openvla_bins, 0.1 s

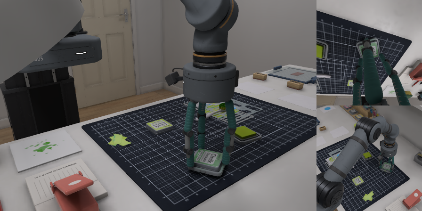R 105 107 573, 3 93 37, 7 37 -93, 72. Camera 352, -3 -93 -37

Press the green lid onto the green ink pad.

128 128 128 128 128 128 116
